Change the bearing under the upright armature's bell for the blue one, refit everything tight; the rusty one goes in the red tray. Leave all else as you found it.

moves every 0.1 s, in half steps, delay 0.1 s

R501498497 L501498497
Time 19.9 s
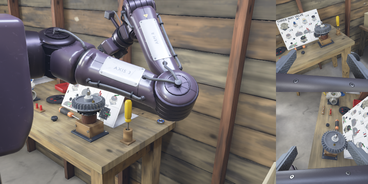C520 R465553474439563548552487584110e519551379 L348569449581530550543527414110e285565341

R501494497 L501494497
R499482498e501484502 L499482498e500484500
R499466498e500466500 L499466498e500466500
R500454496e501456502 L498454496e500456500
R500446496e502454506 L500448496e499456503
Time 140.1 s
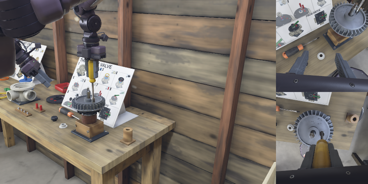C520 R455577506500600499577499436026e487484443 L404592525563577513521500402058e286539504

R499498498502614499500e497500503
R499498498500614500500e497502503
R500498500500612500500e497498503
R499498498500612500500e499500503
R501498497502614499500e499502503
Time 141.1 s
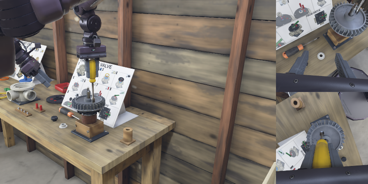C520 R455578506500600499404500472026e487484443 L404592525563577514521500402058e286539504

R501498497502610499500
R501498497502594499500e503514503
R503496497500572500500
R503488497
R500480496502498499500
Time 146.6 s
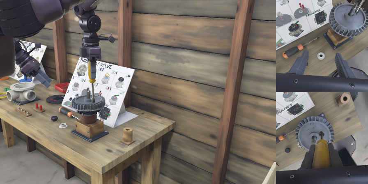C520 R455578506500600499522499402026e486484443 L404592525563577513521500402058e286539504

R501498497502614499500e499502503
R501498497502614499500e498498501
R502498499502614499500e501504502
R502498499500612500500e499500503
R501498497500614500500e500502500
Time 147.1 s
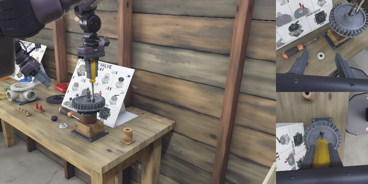C520 R455578506500600499424500435026e487484443 L404592525563577514521500402058e286539504

R501498497502614499500e498498501
R501498497502614499500
R501498497502612499500e505516502
R503500497502596499500
R503498497502572499500
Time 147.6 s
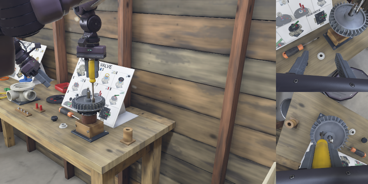C520 R455578506500600499406500535026e488487443 L404592525563577513521500402058e286539504

R501488497e498496501
R501480497500498500500e491476500
R501482497502466499500e487468499
R498494496502440499500e487474501
R498498496500414500500
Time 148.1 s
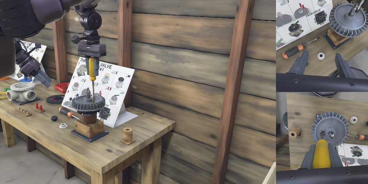C520 R456575506500600500408500540026e486482442 L404592525563577513521500402058e286539504

R500498496500396500500
R501498497500390500500
R501498497500390500500
R498498496500388500500
R498498496500388500500e480474504
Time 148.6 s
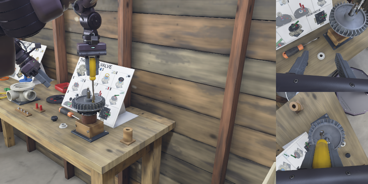C520 R456575506500600500417500445026e484477442 L404592525563577513521500402058e286539504

R498498496500388500500
R499498498500388500500
R500498496500388500500
R500498496502388499500e490490502
R500498496502388499500e501504502
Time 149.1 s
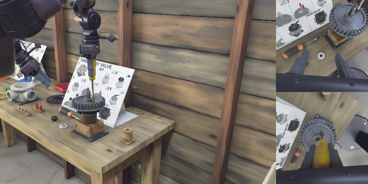C520 R455575506500600500509500400026e479471442 L404592525563577513521500402058e286539504

R500498496500388500500
R502498495500388500500e497500503
R500498496500388500500e503506503
R500498496500388500500e502506504
R503498497500388500500e502506504
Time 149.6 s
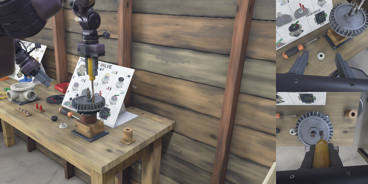C520 R455575506500600500592500460026e480471442 L404592525563577513521500402058e286539504

R501498497500388500500e501504502
R500498496500388500500e497500503
R500498496500386500500e499502503
R501498497498388501500
R503500497498388501500e495500504
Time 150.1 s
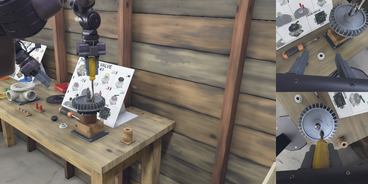C520 R455575506500600500579500561026e479471442 L404592525563577513521500402058e286539504

R501498497501390502500e505508502
R501498497501408502500
R502498495500428500500e495500504
R500504496500460500500
R499508498500488500500e508518508
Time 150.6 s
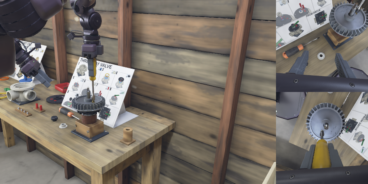C520 R456575506500600500506500600026e480471442 L404592525563577513521500402058e286539504

R499510498500498500500
R501510497
R500506496
hold
hold
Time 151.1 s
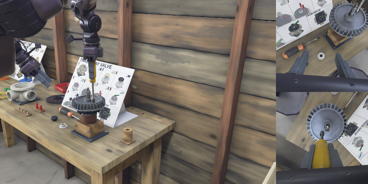C520 R456578506500600500504500600026e481474443 L404592525563577513521500402058e286539504

R500498496500528500500
R500498496500558500500
R500500496500582500500
R500500496500600500500
R500500496500608500500
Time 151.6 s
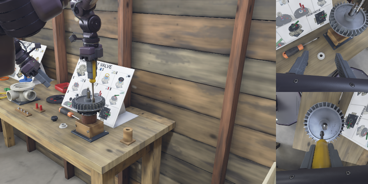C520 R455578506500600500551500586026e484478443 L404592525563577513521500402058e286539504

R498498496501610502500
R498498496501610502500
R499498498500610500500e506522504
R499498498500610500500e502512504
R499498498500610500500e499504503
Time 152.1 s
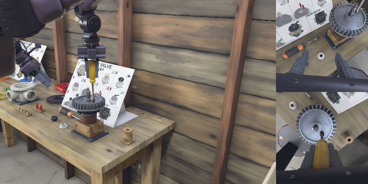C520 R455578506500600500600500499026e487484443 L405592525563577513521500402058e286539504

R499500498500610500500e499502503
R499500498500610500500e497498503
R499498498502608499500
R499498498502608499500e499502503
R501498497501610502500e498498501
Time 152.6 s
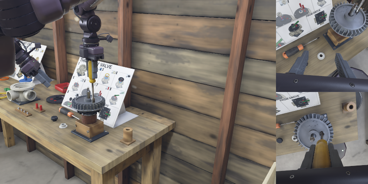C520 R455578506501600500549499413026e487485443 L404592525563577514521500402058e286539504

R502498499501610502500e498498501
R499498498502610499500e499504503
R499498498502610499500e499502503
R502498499502610499500e499502503
R502498499500610500500e497500503
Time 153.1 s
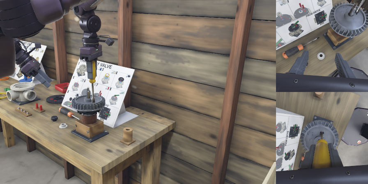C520 R455578506500600500449500414026e487484443 L404592525563577514521500402058e286539504

R501498497500610500500e499502503
R501498497502610499500e503506501
R501498497502610499500e500500500
R501498497502608499500
R501498497502592499500
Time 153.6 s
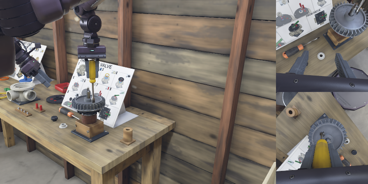C520 R455578506500600499400500500026e487485443 L404592525563577513521500402058e286539504

R503498497500574500500e503514503
R501498497500552500500
R501498497500534500500
R501498497500526500500
R501498497500524500500
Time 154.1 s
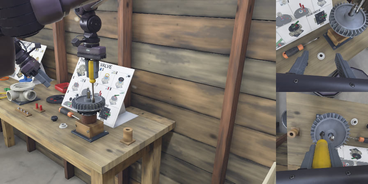C520 R456578506500600500413500550026e488488443 L404592525563577514521500402058e286539504

R501498497500516500500
R501498497500508500500
hold
hold
R501496497500496500500
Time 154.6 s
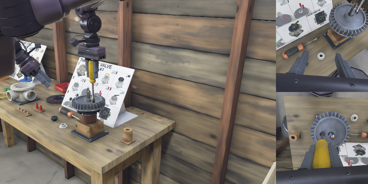C520 R456578506500600500418500557026e489488443 L404592525563577513521500402058e286539504

R501490497500488500500e490480502
R501472497500486500500e486460497
R502456495502488499500e489462494
R509462492501472497500e494474492
R519478489500450500500e498482490
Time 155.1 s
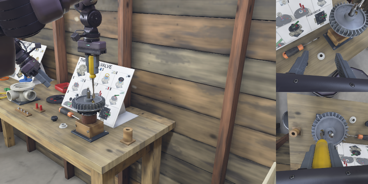C520 R456571506500600500410500543026e487481441 L404592525563577513521500402058e286539504

R528488488498434501500e502484488
R529494487500426500500e503484486
R529496487500422500500e499482487
R529498485500420500500e499484487
R529498485500420500500e505494487
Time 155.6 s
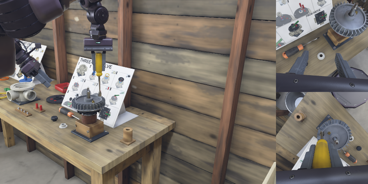C520 R464570503500600500403500475026e488476436 L405592525563577513521500402058e286539504

R530500485500422500500
R531504486500422500500
R529506487502420499500
R529506487502420499500
R529506487500420500500e508506492
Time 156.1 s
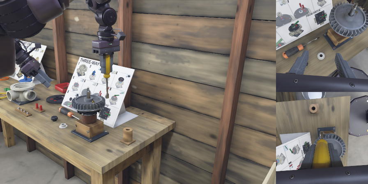C520 R473571501500600500447500415026e489474432 L404592525563577513521500402058e286539504

R529508485500420500500e512514493
R529512485500420500500e514516492
R529514487500420500500e510514493
R529516487502420499500e511518495
R529518485502420499500e512518493
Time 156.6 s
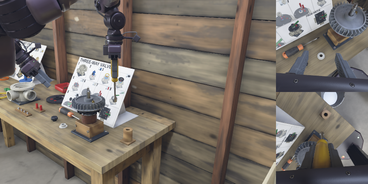C520 R481575498500600500521500402026e493478428 L404592525563577513521500402058e286539504

R529522485500420500500e511518495
R529526487500420500500e512524497
R529532487500420500500e514532498
R529540487502420499500e514534498
R527550486502422499500e513538501
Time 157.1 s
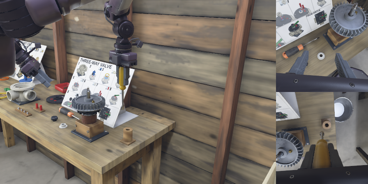C520 R489584495500600500583500444026e497485426 L404592525563577514521500402058e286539504

R523562488500434500500e511546506
R518568490500448500500e510552509
R510556493502470499500e508546508
R503536497502488499500e503532507
R499516498e501520506
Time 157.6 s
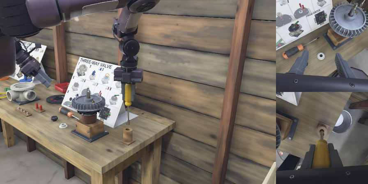C520 R493599493500600500598500481026e500496426 L405592525563577513521500402058e286539504

hold
R499496498500500500500
hold
R499500498
R497510497
